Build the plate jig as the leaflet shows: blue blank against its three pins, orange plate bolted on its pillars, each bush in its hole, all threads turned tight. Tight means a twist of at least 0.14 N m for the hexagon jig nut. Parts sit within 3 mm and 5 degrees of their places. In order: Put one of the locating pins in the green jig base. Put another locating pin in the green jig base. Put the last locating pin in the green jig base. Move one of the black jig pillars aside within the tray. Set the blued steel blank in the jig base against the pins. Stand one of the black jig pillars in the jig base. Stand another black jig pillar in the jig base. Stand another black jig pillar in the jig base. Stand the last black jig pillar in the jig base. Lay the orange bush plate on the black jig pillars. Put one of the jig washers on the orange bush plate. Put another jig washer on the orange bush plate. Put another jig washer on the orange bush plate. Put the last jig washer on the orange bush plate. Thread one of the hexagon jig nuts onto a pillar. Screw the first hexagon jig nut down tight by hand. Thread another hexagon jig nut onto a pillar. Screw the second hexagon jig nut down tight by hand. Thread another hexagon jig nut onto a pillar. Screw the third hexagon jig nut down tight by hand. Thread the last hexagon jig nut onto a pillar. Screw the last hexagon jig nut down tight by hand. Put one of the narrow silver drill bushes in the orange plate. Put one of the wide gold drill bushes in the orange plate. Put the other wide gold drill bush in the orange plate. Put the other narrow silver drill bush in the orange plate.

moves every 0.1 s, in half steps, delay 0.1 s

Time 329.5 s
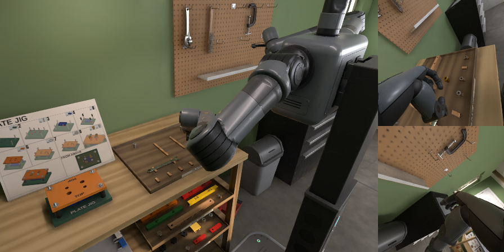C529 R617579603529593521527470592096t517487622i529606623m506607625r482607621e683524543 L507647476499600500486500401008t517471608i525437609m506456575r487460567e511573366

L559514542499534497500
L557520538501536498500
L547526531501536498500
L533532522500536500500
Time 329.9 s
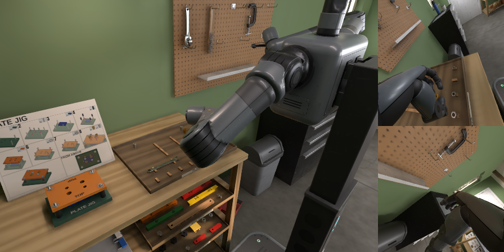C529 R617579603529593521527470592096t517487622i529606623m506607625r482607621e683524543 L520651484500600500460500408008t517471608i525437609m506456575r487460567e506579375

L518534512500536500500
L507532504501534498500
L502526501501536498500
L500520500500534500500
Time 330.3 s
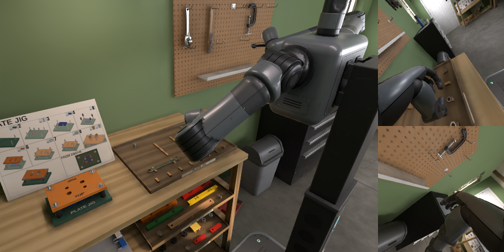C529 R617579603529593521527470592096t517487622i529606623m506607625r482607621e683524543 L523658486500600500438500422008t517471608i525437609m506456575r487460567e502581384

L500512500500520500500
L500508500
L500506500
hold
